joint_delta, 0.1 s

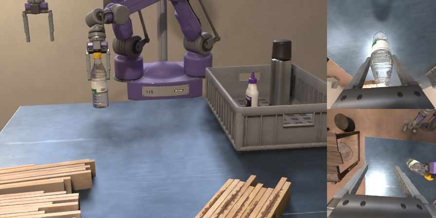R joints 41 19 74 5 84 -41, 392 -515 1100, 0 0 -100, 0 100 0, 80. L joints -52 33 100 -28 70 57, 442 -294 949, 42 0 -91, 0 100 0, 63. Torso joints 276. Camera 2208 -166 1357, -95 7 -30, 8 100 -3

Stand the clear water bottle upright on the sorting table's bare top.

R500499500500500500500 L498514522500500501494
